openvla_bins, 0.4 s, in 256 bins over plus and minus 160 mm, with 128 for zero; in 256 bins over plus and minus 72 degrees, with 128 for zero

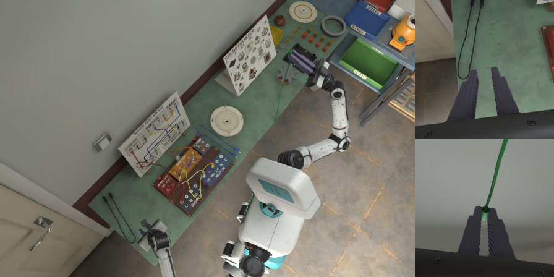R 344 -339 1372, -81 -51 -28, -41 84 -35, 11. L -296 420 1578, -42 3 91, 63 -71 32, 23. Base. Camera 1825, 5 -39 -92

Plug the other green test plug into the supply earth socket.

90 165 111 152 141 120 1 185 88 137 130 134 142 46 128 128 128
